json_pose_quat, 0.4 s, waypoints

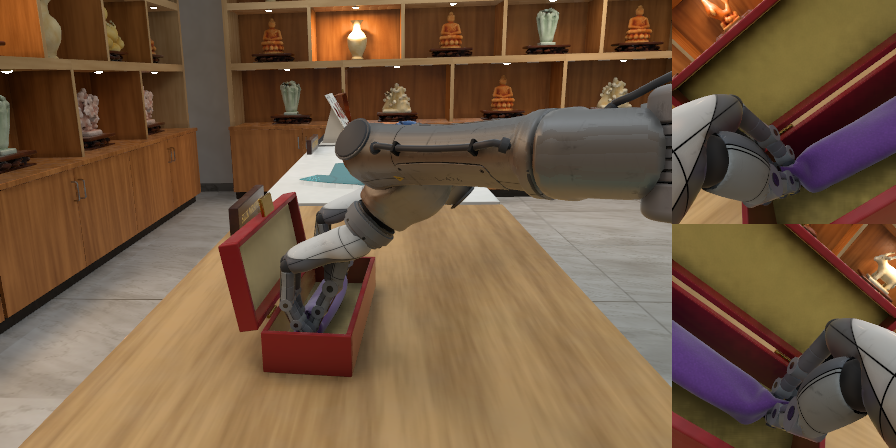R 747 -18 853, 11 -1 -99, 99 -3 11, 0, tips 17 41 135, 24 56 136, 7 55 136, -11 51 132. L 752 197 850, 11 0 -99, -99 3 -11, 0, tips 18 -49 134, 25 -64 136, 6 -50 135, -11 -51 132. Base. Camera 619 889 1165, 13 -96 -25, -99 -13 -3
{"right": {"position": [0.747, -0.018, 0.853], "rotation": [0.042, 0.716, 0.696, 0.039], "gripper": 0.000, "thumb": [0.017, 0.041, 0.135], "index": [0.024, 0.056, 0.136], "middle": [0.007, 0.055, 0.136], "ring": [-0.011, 0.051, 0.132]}, "left": {"position": [0.752, 0.197, 0.850], "rotation": [0.038, -0.695, 0.717, -0.040], "gripper": 0.000, "thumb": [0.018, -0.049, 0.134], "index": [0.025, -0.064, 0.136], "middle": [0.006, -0.050, 0.135], "ring": [-0.011, -0.051, 0.132]}, "base": [0.000, 0.000, 0.000]}

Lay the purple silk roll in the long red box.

{"right": {"position": [0.753, -0.019, 0.845], "rotation": [0.060, 0.715, 0.695, 0.058], "thumb": [0.020, 0.065, 0.126], "index": [0.022, 0.041, 0.130], "middle": [0.006, 0.048, 0.132], "ring": [-0.011, 0.052, 0.132]}, "left": {"position": [0.759, 0.198, 0.844], "rotation": [0.058, -0.694, 0.715, -0.060], "thumb": [0.020, -0.068, 0.126], "index": [0.023, -0.050, 0.130], "middle": [0.006, -0.045, 0.132]}}
